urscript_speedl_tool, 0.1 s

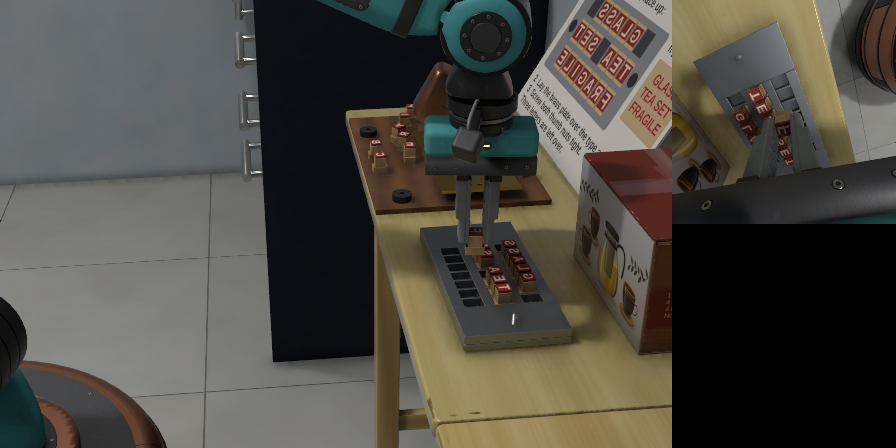R 138 512 972, 0 100 1, -100 0 5, 14. Camera 606, -1 46 89, 100 2 0

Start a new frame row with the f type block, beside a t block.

speedl(in_tool([0.023, 0.006, 0.069, -0.02, 0.01, -0.12]), a=5)
rq_move(255)
